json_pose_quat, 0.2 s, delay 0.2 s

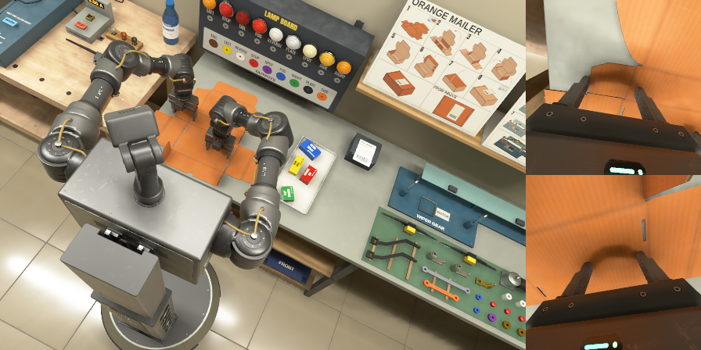R 517 4 15, 0 0 -100, 2 -100 0, 80. L 611 208 15, 0 -4 -100, 2 -100 4, 81. Base. Camera -244 -242 1369, 48 3 -88, 38 -91 18
{"right": {"position": [0.517, 0.004, 0.015], "rotation": [0.000, 1.000, 0.011, 0.001], "gripper": 0.080}, "left": {"position": [0.611, 0.208, 0.015], "rotation": [0.022, 1.000, 0.010, 0.002], "gripper": 0.081}, "base": [0.000, 0.000, 0.000]}

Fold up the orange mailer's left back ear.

{"right": {"position": [0.516, 0.004, 0.008], "rotation": [0.000, 1.000, 0.009, 0.000]}, "left": {"position": [0.612, 0.196, 0.046], "rotation": [0.028, 1.000, 0.010, 0.001], "gripper": 0.080}, "base": [0.000, 0.000, -0.001]}
